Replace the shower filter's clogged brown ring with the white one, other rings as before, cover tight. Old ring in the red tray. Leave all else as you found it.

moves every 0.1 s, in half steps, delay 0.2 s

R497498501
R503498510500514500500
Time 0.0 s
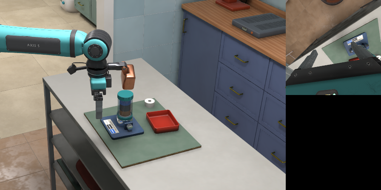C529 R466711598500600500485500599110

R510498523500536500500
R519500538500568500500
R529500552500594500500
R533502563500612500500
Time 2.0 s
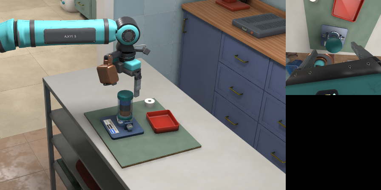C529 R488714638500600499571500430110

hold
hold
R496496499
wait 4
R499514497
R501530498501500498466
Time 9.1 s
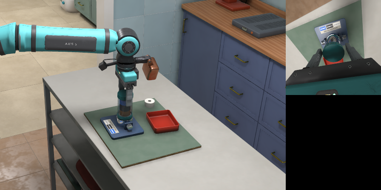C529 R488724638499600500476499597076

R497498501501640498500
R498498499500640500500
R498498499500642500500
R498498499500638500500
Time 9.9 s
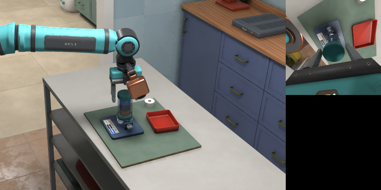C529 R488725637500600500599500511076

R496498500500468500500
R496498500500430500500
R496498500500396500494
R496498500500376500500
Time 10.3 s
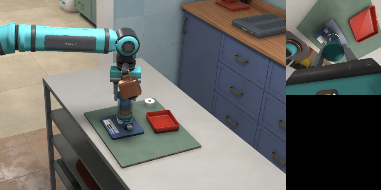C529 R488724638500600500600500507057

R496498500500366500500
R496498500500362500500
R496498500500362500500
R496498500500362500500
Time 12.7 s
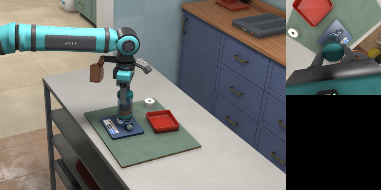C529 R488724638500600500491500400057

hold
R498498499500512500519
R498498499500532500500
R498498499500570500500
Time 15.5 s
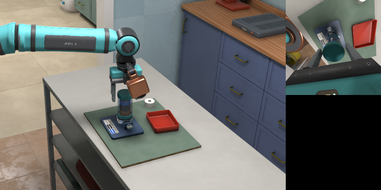C529 R488724637500600500598500518076

R496498500500468500500
R498496499500428500500
R497496501500396500493
R496496500500376500504
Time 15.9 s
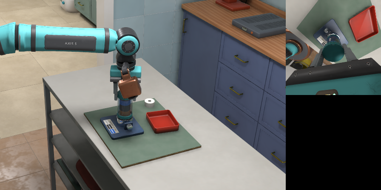C529 R488724638500600500600500507058

R496496500500368500500
R496496499500364500500
R496496499500362500500
R496496499500362500500
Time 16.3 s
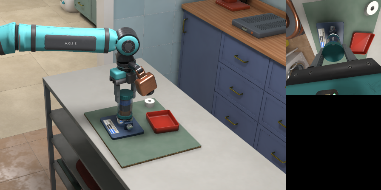C529 R488724638500600500571500571057

R496496499500362500500
R496496499500362500500
R496496499500362500500
R496496499500362500500
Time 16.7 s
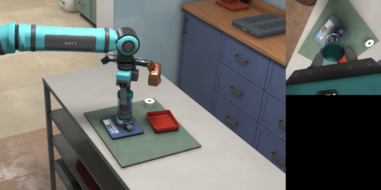C529 R488724638500600500498500600057

R496496499500362500500
R496496499500362500500
R496496499500362500500
R496496499500362500500
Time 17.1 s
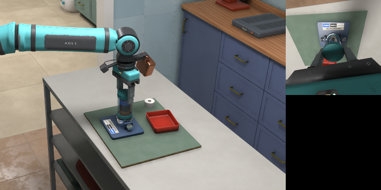C529 R488724638500600500433500574057

R496496499500362500500
R496496499500362500500
R496496499500362500500
R497496497500362500500
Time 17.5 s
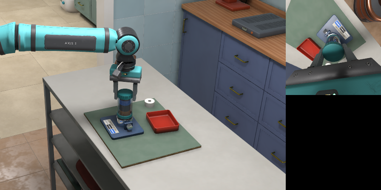C529 R488724638500600500400500503057

R497496497500362500500
R499496497500364500500
R498496499500370500500
R498496499500388500500
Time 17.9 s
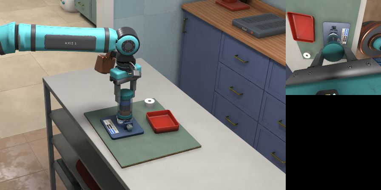C529 R488724638500600500437500423057

R498498499500426500500
hold
hold
hold
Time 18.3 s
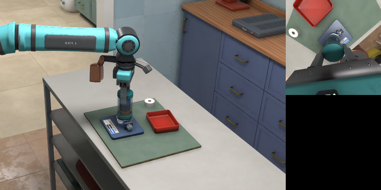C529 R488724638500600500488500401057

hold
R498498499500512500518
R498498499500532500500
R498498499500570500500
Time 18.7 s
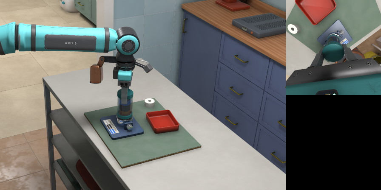C529 R488724638500600500493500400057

R498496499500604500500
R498496499500628500500
R498496499500638500500
R498498499500640500500
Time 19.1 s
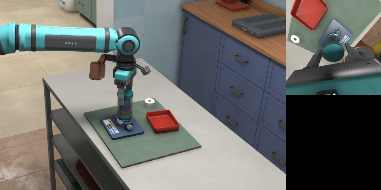C529 R488724638500600500452500412075

R498498499501640498500
R498498499501640498500
R496498499500640500500
R498498499500640500500
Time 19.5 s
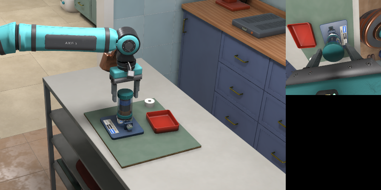C529 R488724638500600500403500476075

R498498499500640500500
R498496499501640498500
R497496501501640498500
R497498501500640500500
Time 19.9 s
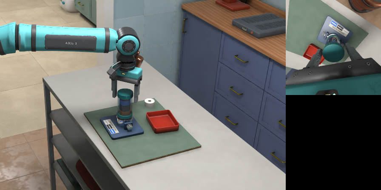C529 R488724638499600500417500556075

R498498499500640500500
R498498499500640500500
R498496499498640499500
R498498499498640499500
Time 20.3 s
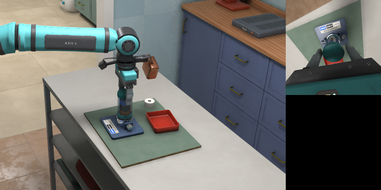C529 R488724638500600500476499597075

R498498499500640500500
R498498499500640500500
R497496501500642500500
R497498501500638500500
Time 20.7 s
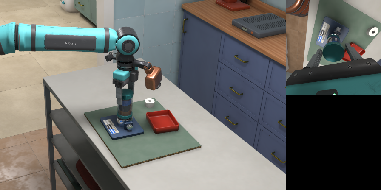C529 R488724638500600500555500583075

R497498501500616500500
R498498499500588500477
hold
R498498499499512502500
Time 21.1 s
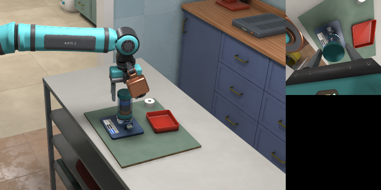C529 R488724638500600500599500511075

R498498499499468502500
R496498499500430500500
R496498499500396500492
R496498499500378500500
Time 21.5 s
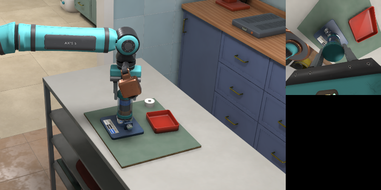C529 R488723638500600500600500503058

R496498499500368500500
R496498499500364500500
R496498499500362500500
R496498499500362500500
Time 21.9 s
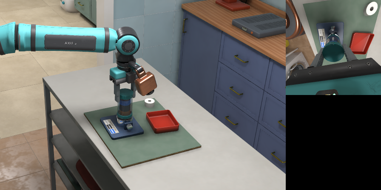C529 R488723638500600500571500571058

R496498499500362500500
R496498499500362500500
R496498499500362500500
R496498499500362500500
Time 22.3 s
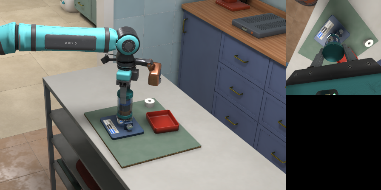C529 R488723638500600500508500600058

R496498499500362500500
R496498499500362500500
R496498499500362500500
R496498499500362500500
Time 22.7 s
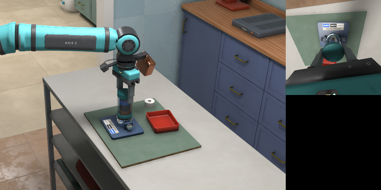C529 R488723638500600500426500567058

R496498499500362500500
R498498499500362500500
R498498499500362500500
R498496499500364500500
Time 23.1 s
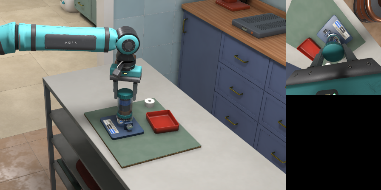C529 R488723638500600500400500492058

R498494499500364500500
R498492499500366500500
R498492499500370500500
R498492499500388500500
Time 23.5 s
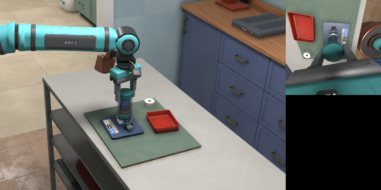C529 R488723638500600500429500429058

R498494499500426500500
hold
hold
hold
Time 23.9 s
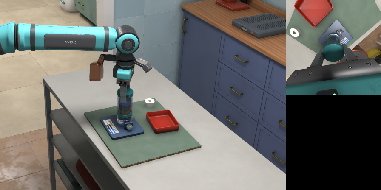C529 R488722638500600500491500400058

hold
R498470499500510500500
R498440499500520500500
R496404499500534500500
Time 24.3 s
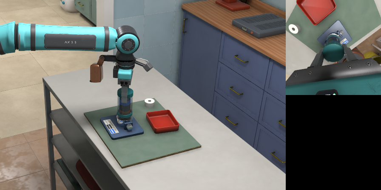C529 R488722638500600500493500400058

R496386499500542500500
R499386497500550500500
R502402490500552500500
R510440465500554500500
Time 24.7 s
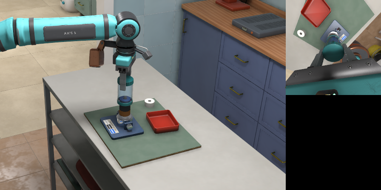C529 R488704637500600500470500405058

R516478438500552500500
R523522415500552500500
R528552403500552500500
R527576405500554500500
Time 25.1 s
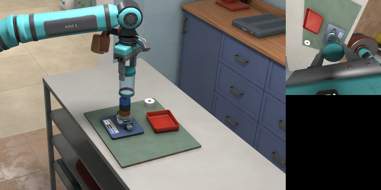C529 R490698631500600500445500417058

R525590411501554498500
R522600423501554498500
R518606434498550499500
R514612449498544499500
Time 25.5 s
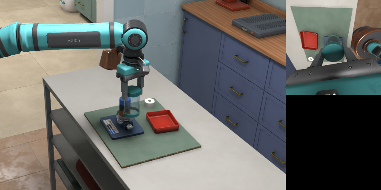C529 R495713614500600501419500441058

R510610465498534499500
R504590480500520500500
R499562491
R498532499
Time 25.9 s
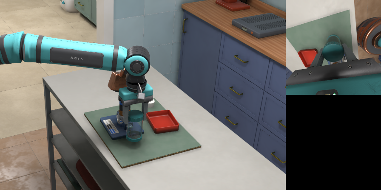C529 R498730607500600500409500460058

R497512501
hold
hold
R497500501500500500518
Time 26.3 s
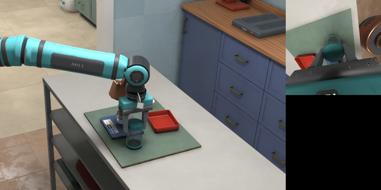C529 R498736606500600500408500461058

hold
hold
hold
R500480500
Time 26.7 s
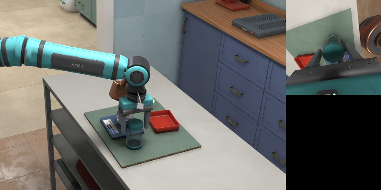C529 R498737606500600500408500461076

R500452500
R497420507501506498500
R490396520500516500500
R481398546500530500500
R472424579500544500500
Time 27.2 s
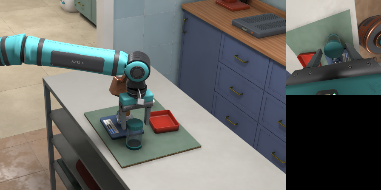C529 R498729607500600500407500463076

R465458609500556500484
R458488627500560500500
R460504622500556500500
R465508602500546500500
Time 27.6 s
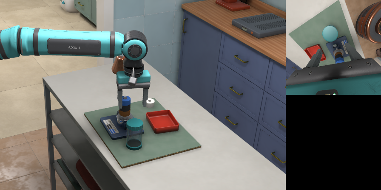C529 R494717617500600500401500484069

R476506570501532498500
R487502538
hold
R497498503502502501500
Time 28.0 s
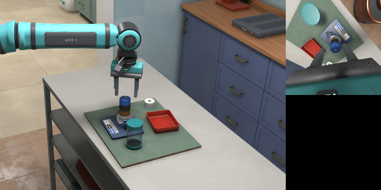C529 R489718636500600499401500513060

hold
hold
R498522499
R498548499
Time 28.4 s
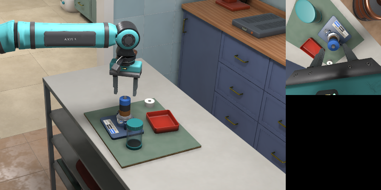C529 R488718638500600500401500516060

R498568499
R498572499
R496556499
R496538499
